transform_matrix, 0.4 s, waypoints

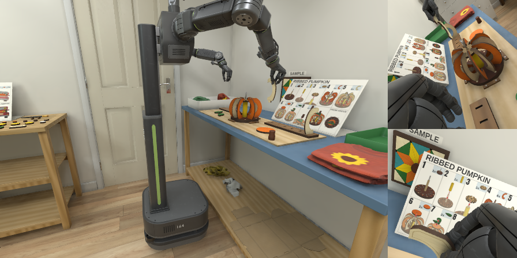R 547 -260 1053, 7 34 -94, 99 -11 3, 0, tips 12 32 104, 21 43 106, 5 45 105, -8 35 48, -18 34 43. L 485 212 1061, 0 0 -100, -33 94 0, 14, tips 13 -26 105, 20 -53 105, 5 -53 105, -8 -34 56, -18 -33 50. Base. Camera -162 -1119 1088, 26 92 -28, 96 -28 -1
right matrix: 0.097 0.993 0.066 0.547 0.933 -0.114 0.342 -0.260 0.347 0.028 -0.938 1.053; gripper: 0.000; thumb: 0.012 0.032 0.104; index: 0.021 0.043 0.106; middle: 0.005 0.045 0.105; ring: -0.008 0.035 0.048; little: -0.018 0.034 0.043
left matrix: -0.943 -0.332 -0.001 0.485 -0.332 0.943 0.003 0.212 0.000 0.004 -1.000 1.061; gripper: 0.014; thumb: 0.013 -0.026 0.105; index: 0.020 -0.053 0.105; middle: 0.005 -0.053 0.105; ring: -0.008 -0.034 0.056; little: -0.018 -0.033 0.050
base: 0.000 0.000 0.000

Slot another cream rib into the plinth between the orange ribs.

right matrix: -0.404 0.907 -0.122 0.539 0.838 0.420 0.349 -0.188 0.368 0.039 -0.929 0.983; thumb: 0.019 0.068 0.082; index: 0.014 0.022 0.095; middle: 0.004 0.028 0.094; ring: -0.008 0.036 0.047; little: -0.018 0.035 0.042
left matrix: -0.943 -0.332 -0.001 0.486 -0.332 0.943 0.002 0.212 0.000 0.002 -1.000 1.061; gripper: 0.015; thumb: 0.012 -0.025 0.105; index: 0.020 -0.054 0.105
